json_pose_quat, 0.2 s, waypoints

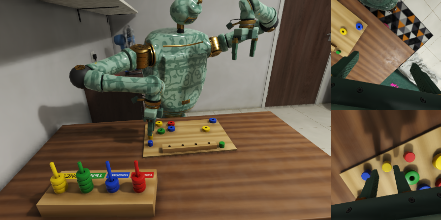R 331 -318 51, -8 -11 -99, -79 61 -1, 32. L 381 167 326, 0 0 -100, 0 100 0, 110. Camera 996 -588 477, -81 42 -42, 48 87 -5
{"right": {"position": [0.331, -0.318, 0.051], "rotation": [0.059, 0.440, -0.895, 0.033], "gripper": 0.032}, "left": {"position": [0.381, 0.167, 0.326], "rotation": [0.002, -0.002, 1.000, 0.002], "gripper": 0.110}}

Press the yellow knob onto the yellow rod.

{"right": {"position": [0.330, -0.319, 0.050]}, "left": {"rotation": [0.002, -0.003, 1.000, 0.002]}}
